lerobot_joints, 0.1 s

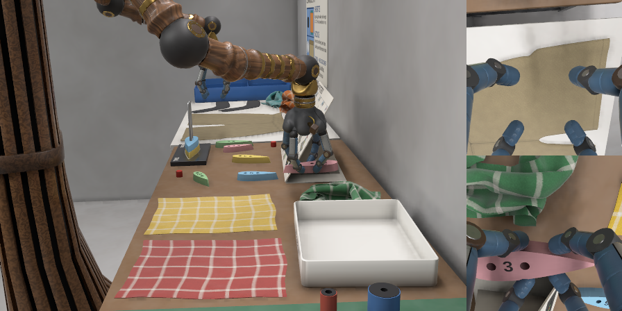R joints 55 38 -89 78 42 -77 -96, 659 -259 86, 3 9 -100, -54 84 5, 44, tips 0 -38 177, 25 -5 176, -5 26 176, -36 6 177. L joints 74 60 -98 79 62 -78 33, 631 565 198, 0 0 -100, -92 -39 1, 86, tips 0 53 179, 52 0 178, 0 -53 179, -52 0 178. Torso joints 638. Base. Camera 3 -1629 522, 29 92 -26, 95 -31 -4
{"right_j1.pos": 54.9, "right_j2.pos": 38.1, "right_j3.pos": -88.9, "right_j4.pos": 77.9, "right_j5.pos": 42.2, "right_j6.pos": -77.0, "right_j7.pos": -96.5, "right_grip.pos": 23, "right_thumb_x.pos": 0.0, "right_thumb_y.pos": -38.3, "right_thumb_z.pos": 176.8, "right_index_x.pos": 25.3, "right_index_y.pos": -4.9, "right_index_z.pos": 176.4, "right_middle_x.pos": -4.5, "right_middle_y.pos": 25.6, "right_middle_z.pos": 176.2, "right_ring_x.pos": -36.4, "right_ring_y.pos": 5.6, "right_ring_z.pos": 176.7, "left_j1.pos": 73.8, "left_j2.pos": 60.2, "left_j3.pos": -97.7, "left_j4.pos": 78.9, "left_j5.pos": 61.8, "left_j6.pos": -77.9, "left_j7.pos": 33.2, "left_grip.pos": 44, "left_thumb_x.pos": 0.0, "left_thumb_y.pos": 52.8, "left_thumb_z.pos": 179.1, "left_index_x.pos": 52.4, "left_index_y.pos": 0.1, "left_index_z.pos": 178.4, "left_middle_x.pos": -0.5, "left_middle_y.pos": -53.0, "left_middle_z.pos": 179.2, "left_ring_x.pos": -52.2, "left_ring_y.pos": -0.1, "left_ring_z.pos": 178.4, "t1.pos": 638.5, "forward.pos": 0.0, "left.pos": 0.0, "turn_left.pos": 0.0}

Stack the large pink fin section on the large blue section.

{"right_j1.pos": 60.7, "right_j2.pos": 38.6, "right_j3.pos": -92.4, "right_j4.pos": 85.4, "right_j5.pos": 42.6, "right_j6.pos": -81.6, "right_j7.pos": -99.7, "right_grip.pos": 15, "right_thumb_x.pos": 0.0, "right_thumb_y.pos": -26.5, "right_thumb_z.pos": 171.9, "right_index_x.pos": 10.2, "right_index_y.pos": 10.6, "right_index_z.pos": 168.2, "right_middle_x.pos": 10.4, "right_middle_y.pos": 11.6, "right_middle_z.pos": 168.3, "right_ring_x.pos": -23.4, "right_ring_y.pos": -11.4, "right_ring_z.pos": 170.7, "left_j1.pos": 73.8, "left_j2.pos": 60.2, "left_j3.pos": -97.7, "left_j4.pos": 78.9, "left_j5.pos": 61.7, "left_j6.pos": -77.9, "left_j7.pos": 33.2, "left_grip.pos": 44, "left_thumb_x.pos": 0.0, "left_thumb_y.pos": 52.8, "left_thumb_z.pos": 179.1, "left_index_x.pos": 52.4, "left_index_y.pos": 0.0, "left_index_z.pos": 178.4, "left_middle_x.pos": -0.5, "left_middle_y.pos": -52.8, "left_middle_z.pos": 179.2, "left_ring_x.pos": -52.3, "left_ring_y.pos": 0.0, "left_ring_z.pos": 178.3, "t1.pos": 638.5, "forward.pos": 0.0, "left.pos": 0.0, "turn_left.pos": 0.0}
